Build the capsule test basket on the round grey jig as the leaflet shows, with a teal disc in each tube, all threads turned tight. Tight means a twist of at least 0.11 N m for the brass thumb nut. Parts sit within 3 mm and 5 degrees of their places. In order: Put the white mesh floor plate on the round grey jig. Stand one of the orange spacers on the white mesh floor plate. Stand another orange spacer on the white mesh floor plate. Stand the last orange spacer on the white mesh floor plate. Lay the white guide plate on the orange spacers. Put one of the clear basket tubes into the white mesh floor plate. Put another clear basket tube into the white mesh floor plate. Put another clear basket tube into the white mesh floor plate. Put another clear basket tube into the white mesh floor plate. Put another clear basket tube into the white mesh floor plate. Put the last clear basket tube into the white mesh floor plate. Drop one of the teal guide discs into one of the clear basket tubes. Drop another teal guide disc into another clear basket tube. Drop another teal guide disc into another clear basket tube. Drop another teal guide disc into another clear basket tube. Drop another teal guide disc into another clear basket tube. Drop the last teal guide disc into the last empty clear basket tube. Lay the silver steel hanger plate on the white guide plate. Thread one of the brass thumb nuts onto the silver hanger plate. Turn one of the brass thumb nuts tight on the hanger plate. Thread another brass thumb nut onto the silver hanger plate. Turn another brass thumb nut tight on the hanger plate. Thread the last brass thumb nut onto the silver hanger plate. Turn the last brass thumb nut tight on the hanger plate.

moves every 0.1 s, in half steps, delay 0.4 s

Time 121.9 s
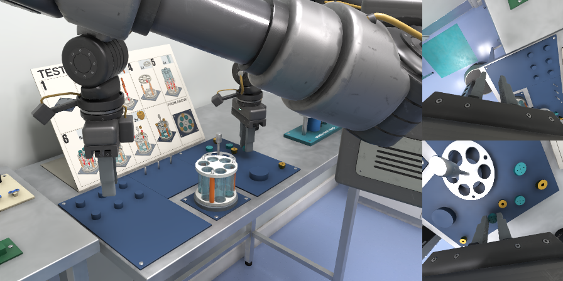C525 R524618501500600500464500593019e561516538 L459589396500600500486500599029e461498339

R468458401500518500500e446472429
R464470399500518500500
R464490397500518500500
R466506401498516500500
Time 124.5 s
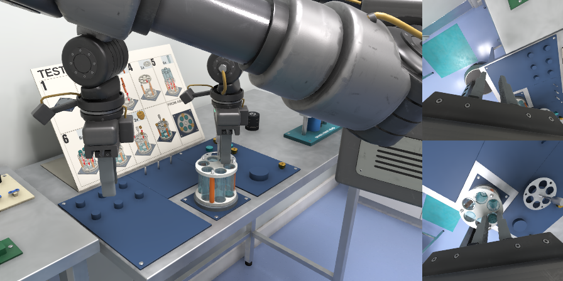C525 R508605453500600500495500600019e535511502 L459589396500600500486500599029e461498340

R500500500
R500492502
R500474504
R498458518
R496448536
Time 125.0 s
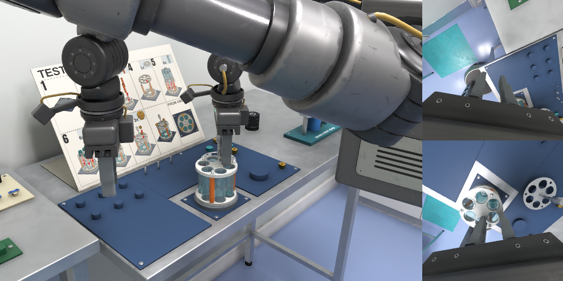C525 R508604453500600500495500600028e535511502 L459589396500600500486500599029e461498340

R493448558500498500500
R488452577500496500500e539460545
R486466595500496500503e544468554
R484482609500496500500
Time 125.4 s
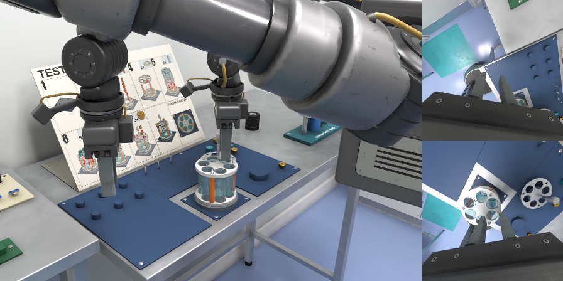C525 R508599456500600501495499600028e538506505 L459589396500600500486500599029e461498340

R484504613
R482522613500496500500
R484542609500496500500
R485556601500496500500
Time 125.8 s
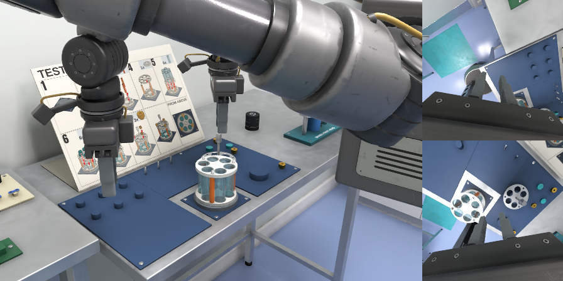C525 R506590472500600500492500600031e546500515 L459589396500600500486500599029e461498339

R487574587500496500503
R489588573
R493590558500496500500
R495580542
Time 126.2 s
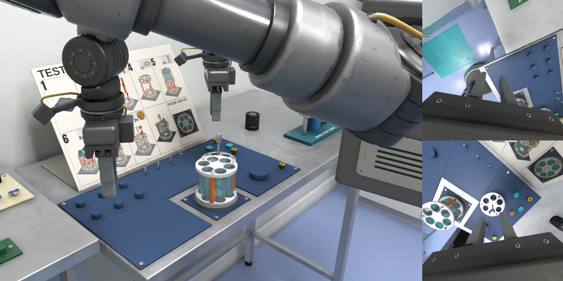C525 R502596494500600500490500599031e551505525 L459589396500600500486500599029e461498339

R495562526502498502500
R498544514502498502500
R499526506
hold
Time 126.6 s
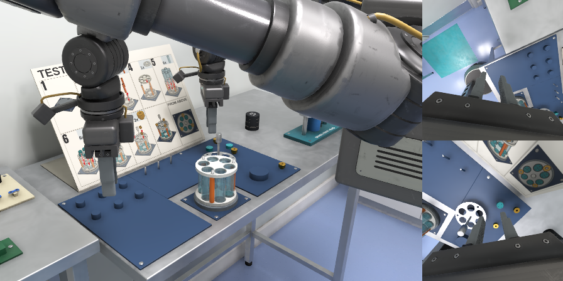C525 R500613508501600499487501599034e551517529 L459589396500600500486500599029e461498339

hold
hold
R500510502
R500520502
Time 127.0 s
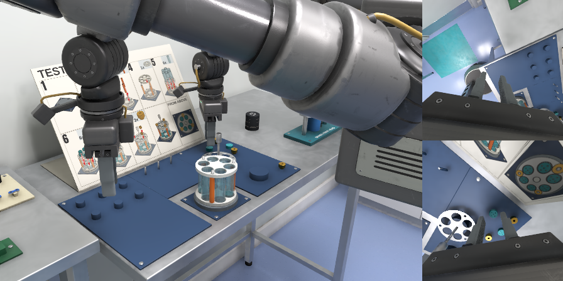C525 R500621511500600500486500599034e550522529 L459589396500600500486500599029e461498339

R500524502
R498520502
R500512500
hold
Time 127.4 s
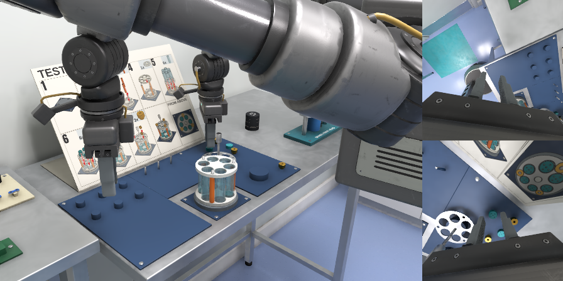C525 R500623511500600500486500599034e550523529 L459589396500600500486500599029e461498339

hold
R500498500500500500481
hold
R500500500
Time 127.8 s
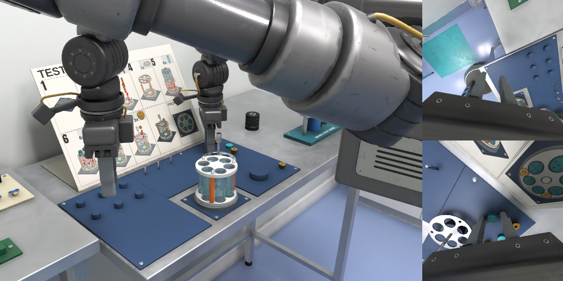C525 R500626511500600500486500599034e550525529 L459589396500600500486500599029e461498339

hold
hold
hold
hold
hold
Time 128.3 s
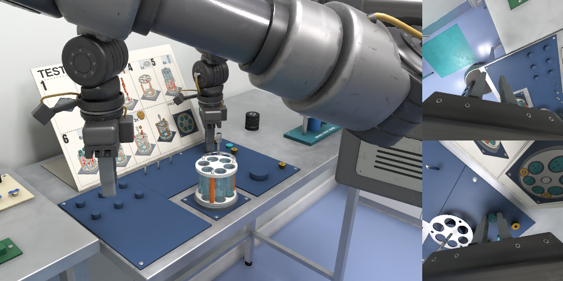C525 R499625511500600500486500599020e550525529 L459589396500600500486500599029e461498339

R500482500e500484498
R500464498e502470498
R501440492e506454499
R502426484
R502416466
R504418452
R506426432
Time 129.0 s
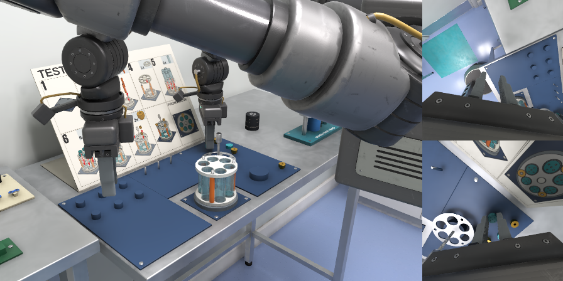C525 R499622511500600500486500599019e550522529 L459589396500600500486500599029e461498340

R508438418
R508456404
R507470394
R509486392
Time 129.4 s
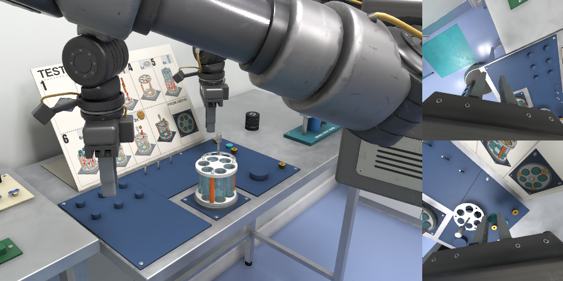C525 R500605503499600500486500599019e551509526 L459589396500600500486500599029e461498340

R510494388e463492441
R510502388
R510508388
R510516390
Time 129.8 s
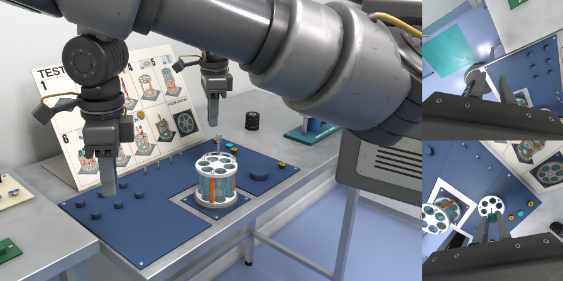C525 R502596484500600500486500599019e546505518 L459589396500600500486500599029e461498340

R509522392
R509524408
R507520428
R504516450
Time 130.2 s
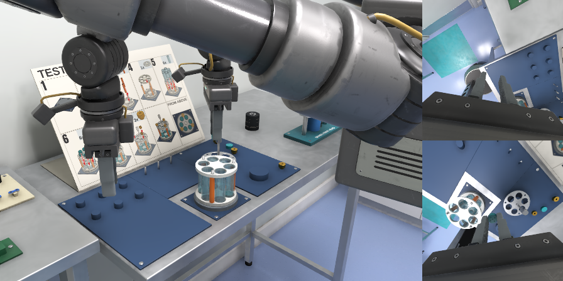C525 R504597462500600500486500599019e538505504 L459589396500600500486500599029e461498340

R504512466
R502506484
hold
hold
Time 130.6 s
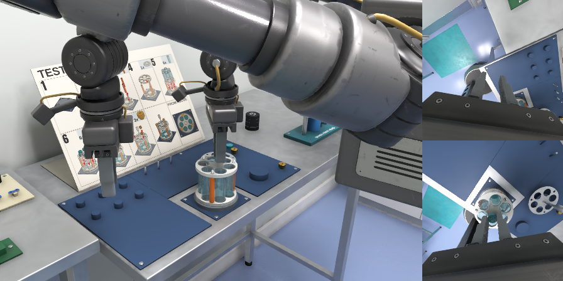C525 R505601446500600500486500599019e533509495 L459589396500600500486500599029e461498340

hold
R500502500
R500504500
R500506500
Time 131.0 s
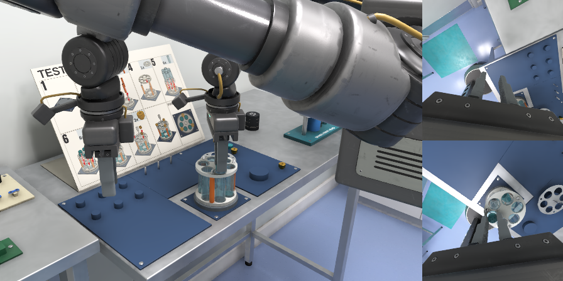C525 R505603441500600500486500599019e532510491 L459589396500600500486500599029e461498340

R500506500
R502506500
R502506500
hold
hold
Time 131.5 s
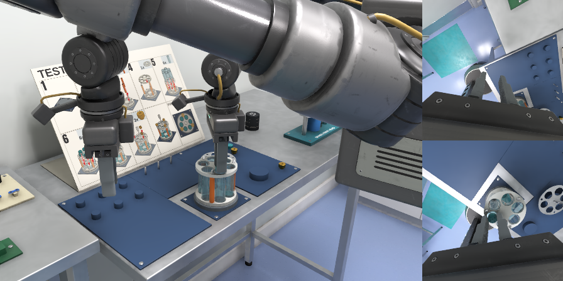C525 R505603441500600500486500599019e532511491 L459589396500600500486500599029e461498339

R500500500
hold
hold
R500500500500500500510
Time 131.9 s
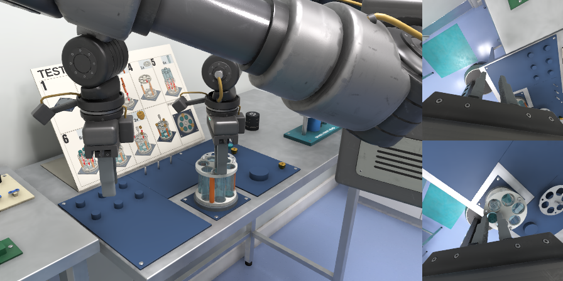C525 R505605441500600500486500599019e531511491 L459589396500600500486500599029e461498339

R500500500500500500509
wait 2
R502490502
R501472504500502500500
R502456516500504500500
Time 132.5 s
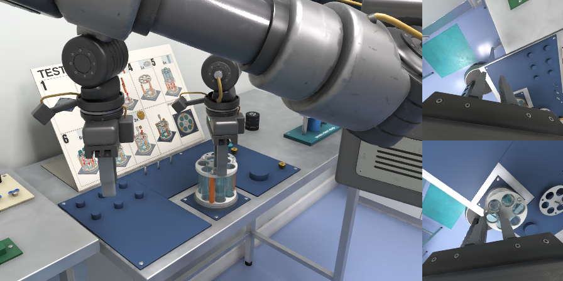C525 R505605441500600500486500599028e531511491 L459589396500600500486500599029e461498339

R504450533500508500500
R507452557500512500500
R509456578500516500500e537462561
R512470596500520500503e546462570
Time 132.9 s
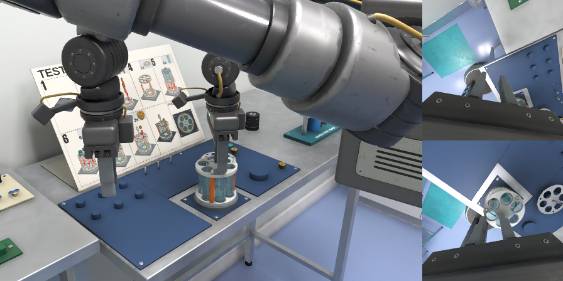C525 R506600443500600500487500599028e533508493 L459589396500600500486500599029e461498339

R513486608500522500500e549476579
R516500617500524500500e550496585
R515512619500524498500e550510585
R515524619500524498500e549520579
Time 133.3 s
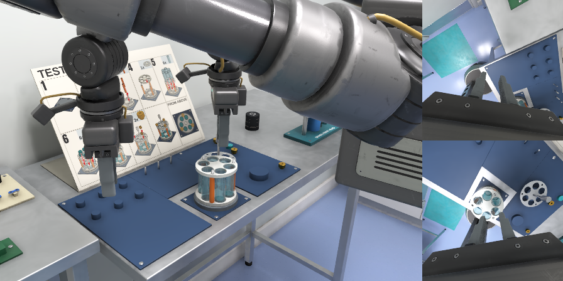C525 R507592457499600500497500600028e539501504 L459589396500600500486500599029e461498339

R512532616500524500500e549526575
R512542612500524500500e546532568
R513554606500526500500e541538559
R512564596502524500503
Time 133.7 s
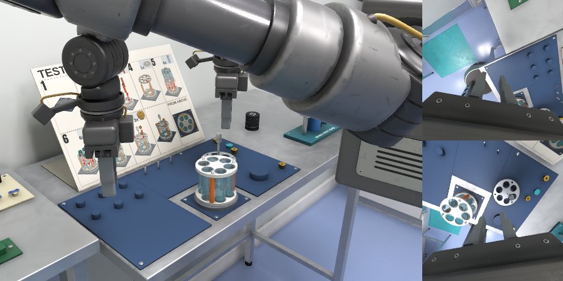C525 R510593480500600500514500599031e550502521 L459589396500600500486500599029e461498339

R510576586502524500500
R507578571500522500500
R507570555500518500500
R505554537502514500500
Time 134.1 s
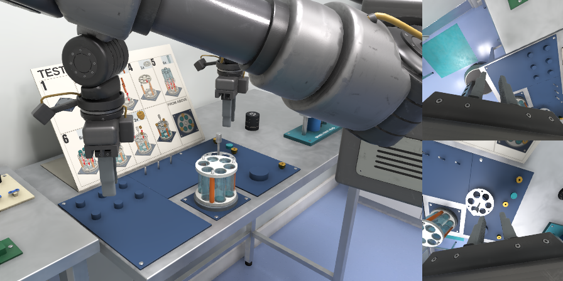C525 R512602499500600499529501596031e556507531 L459589396500600500486500599029e461498339

R503538525502510500500
R501524512
R500510504500502502500
hold
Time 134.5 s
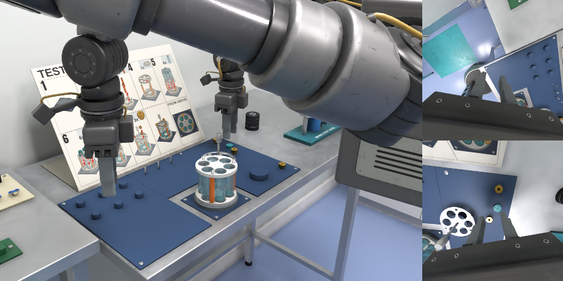C525 R514618514501600500543500590034e561520539 L459589396500600500486500599029e461498339

hold
hold
hold
R500510502
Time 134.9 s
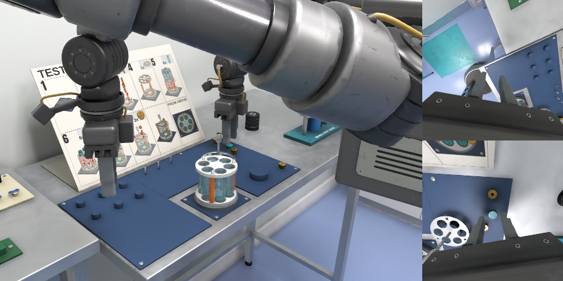C525 R514621515500600500545500589034e561522540 L459589396500600500486500599029e461498339

R500520502
R500524502
R500520500
hold
hold
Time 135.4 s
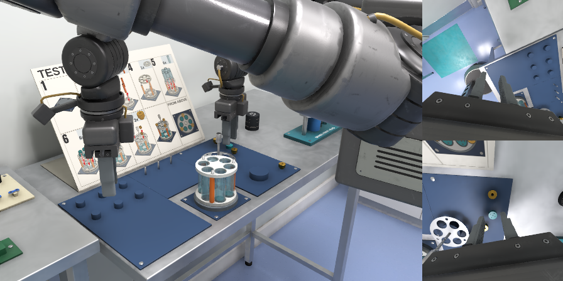C525 R514623515500600500545500589034e561524540 L459589396500600500486500599029e461498339

R500500500
R500500500500500500481
hold
hold
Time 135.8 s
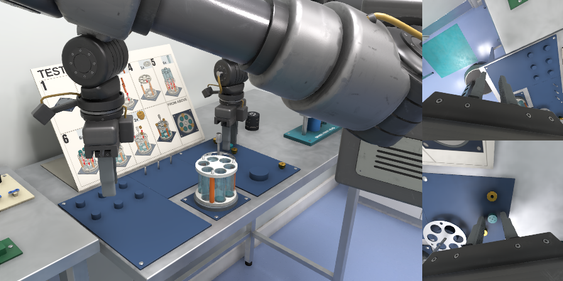C525 R514625515500600500545500589034e561525540 L459589396500600500486500599029e461498339

hold
hold
hold
hold
hold
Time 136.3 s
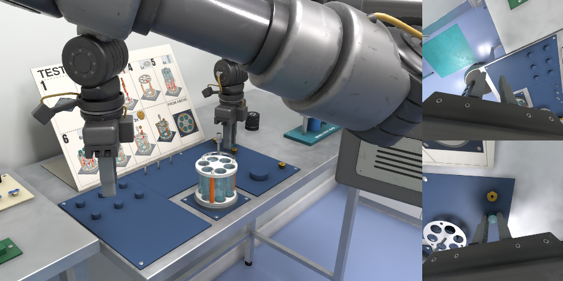C525 R514626515500600500545500589019e561526539 L459589396500600500486500599029e461498339

R500482500
R499462496
R498442486
R496430471
R490422452e487446478
R488422438e480442469
R484430421
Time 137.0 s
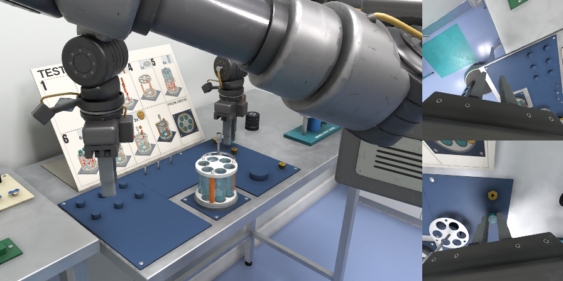C525 R513621515500600500545500589019e561523540 L459589396500600500486500599029e461498339

R481440409
R480454399
R479466397
R477476390e447482427
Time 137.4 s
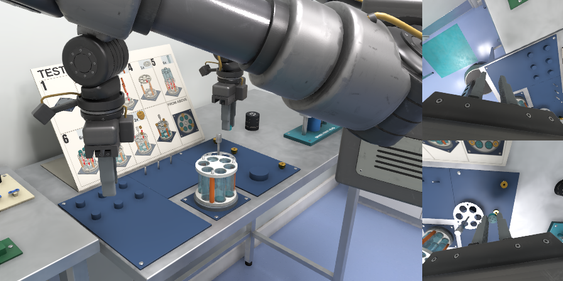C525 R511604503500600500545500589019e558511534 L459589396500600500486500599029e461498340

R476482388e448468415
R476492388e451474411
R478502388e451492411
R477514390
